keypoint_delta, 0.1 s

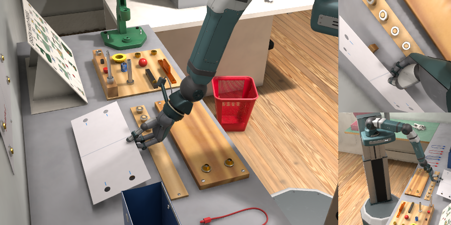R -110 767 911, -90 20 -39, 14 97 17, 0, tips 16 39 123, 24 52 124, 6 50 123. Base. Camera 811, 0 59 81, 100 0 0

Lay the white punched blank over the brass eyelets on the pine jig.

R510500504498468498493469497t501512495i498495499m499497498 B500500500
